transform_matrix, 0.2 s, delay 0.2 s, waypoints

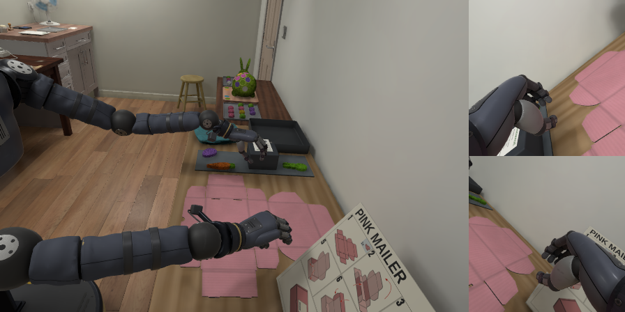R 831 -152 904, 52 28 -81, 72 38 59, 26, tips 15 26 125, 21 67 125, 4 67 125, -12 68 122, -28 70 110. L 835 244 902, 46 -6 -88, -88 13 -47, 26, tips 16 -27 124, 21 -67 125, 4 -69 125, -12 -68 122, -27 -90 109. Base. Camera 670 -665 1428, 8 86 -50, 100 -4 8
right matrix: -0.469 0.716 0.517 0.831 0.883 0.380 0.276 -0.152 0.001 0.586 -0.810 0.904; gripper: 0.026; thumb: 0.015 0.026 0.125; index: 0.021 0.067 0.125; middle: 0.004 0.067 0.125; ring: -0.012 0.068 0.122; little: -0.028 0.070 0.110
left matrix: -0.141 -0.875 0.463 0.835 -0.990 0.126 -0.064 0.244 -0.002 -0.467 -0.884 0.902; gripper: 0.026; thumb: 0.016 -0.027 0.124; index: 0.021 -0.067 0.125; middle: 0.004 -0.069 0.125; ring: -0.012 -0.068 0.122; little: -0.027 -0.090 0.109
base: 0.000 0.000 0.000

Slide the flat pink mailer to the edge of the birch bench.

right matrix: -0.465 0.715 0.523 0.831 0.885 0.379 0.270 -0.151 -0.005 0.588 -0.809 0.903; gripper: 0.025; thumb: 0.015 0.027 0.124; index: 0.021 0.068 0.126; middle: 0.004 0.068 0.125; little: -0.027 0.070 0.110
left matrix: -0.137 -0.876 0.462 0.835 -0.991 0.123 -0.061 0.244 -0.003 -0.466 -0.885 0.902; gripper: 0.018; thumb: 0.016 -0.036 0.122; index: 0.021 -0.061 0.124; middle: 0.004 -0.065 0.124; little: -0.027 -0.075 0.109
base: 0.000 0.000 -0.001
